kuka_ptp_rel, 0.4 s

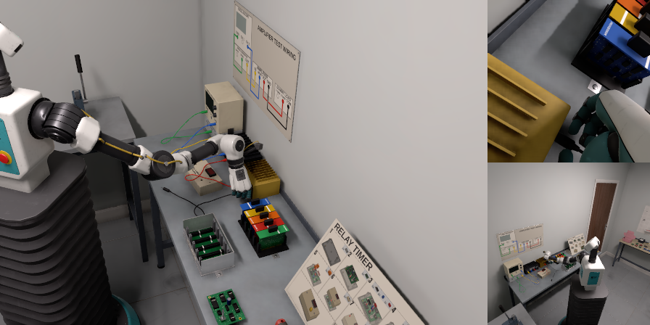R joints 29 39 50 16 -90 121, 404 -630 26, 33 14 -94, -73 -59 -34, 9, tips 17 29 106, 18 65 108, 6 43 74, -10 41 66, -21 39 60. Torso joints 451. Base. Camera -991 -1008 1207, 79 21 -58, 28 -96 3

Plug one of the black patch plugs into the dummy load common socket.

PTP_REL {A1 -0.02, A2 -0.13, A3 -0.29, A4 -0.03, A5 0.04, A6 -0.08}
GRIP(8.1)
SET_thumb({thumb_x 0.1, thumb_y 2.4, thumb_z 0.2})
SET_index({index_x 0.1, index_y -2.9, index_z 0.1})
